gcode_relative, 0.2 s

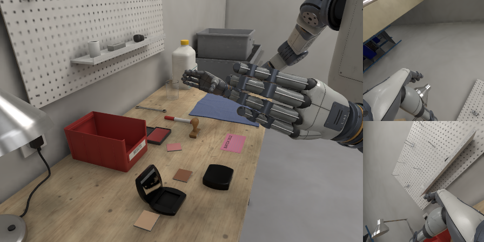R 271 -471 228, 80 57 17, 47 -78 41, 96, tips 15 -12 123, 21 106 124, 4 106 125, -13 107 122, -28 104 102. L 453 54 411, 58 -80 13, -70 -58 -42, 96, tips 15 12 123, 21 -106 124, 4 -106 125, -13 -107 122, -28 -104 102. Camera 679 344 528, -34 -82 -45, -92 39 -2

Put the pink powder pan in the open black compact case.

T1 M100 (middle) 0.0 -2.0 0.0
